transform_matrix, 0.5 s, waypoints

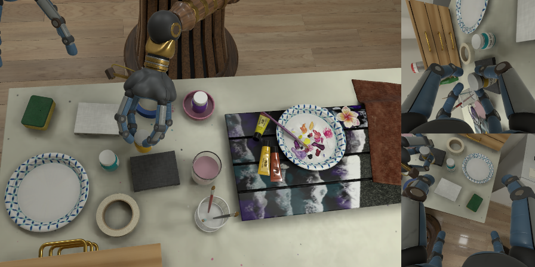R 480 -441 245, 56 2 -83, -36 -90 -26, 195, tips 0 -110 179, 109 0 179, 0 109 179, -109 0 179. L 697 -205 126, 78 -29 -55, -61 -53 -59, 45, tips 0 35 179, 29 0 176, 0 -30 176, -38 -3 179. Camera 1009 -162 922, -36 13 -92, 12 99 10
right matrix: 0.750 -0.359 0.556 0.480 -0.444 -0.896 0.020 -0.441 0.491 -0.261 -0.831 0.245; gripper: 0.195; thumb: 0.000 -0.110 0.179; index: 0.109 0.000 0.179; middle: 0.000 0.109 0.179; ring: -0.109 0.000 0.179
left matrix: 0.122 -0.608 0.784 0.697 -0.800 -0.528 -0.286 -0.205 0.588 -0.592 -0.551 0.126; gripper: 0.045; thumb: 0.000 0.035 0.179; index: 0.029 0.000 0.176; middle: 0.000 -0.030 0.176; ring: -0.038 -0.003 0.179

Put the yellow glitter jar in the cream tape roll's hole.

right matrix: 0.750 -0.359 0.556 0.480 -0.443 -0.896 0.019 -0.441 0.491 -0.261 -0.831 0.245
left matrix: -0.042 -0.724 0.688 0.855 -0.813 -0.375 -0.445 -0.275 0.580 -0.578 -0.573 0.120; gripper: 0.030; thumb: 0.000 0.030 0.177; index: 0.028 0.000 0.176; middle: 0.000 -0.029 0.176; ring: -0.029 0.002 0.176
